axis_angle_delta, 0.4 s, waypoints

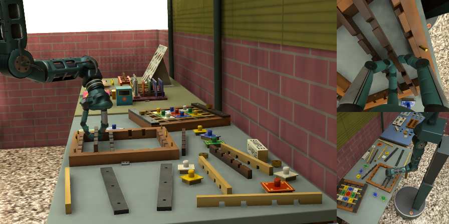R 327 74 55, -3 -4 -100, -48 88 -2, 6, tips 0 -6 152, 18 11 152, -6 3 151. Base. Camera 273 -1560 438, 18 97 -19, 98 -19 -3

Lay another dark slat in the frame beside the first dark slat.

position: 0.0 0.0 -0.8; rotation: 1.00 -0.10 0.01 2.1; gripper: 0.0; thumb: 0.0 1.5 -0.9; index: -1.9 -1.1 -1.0; middle: 1.8 -1.0 -1.3
base: 0.0 0.0 0.0
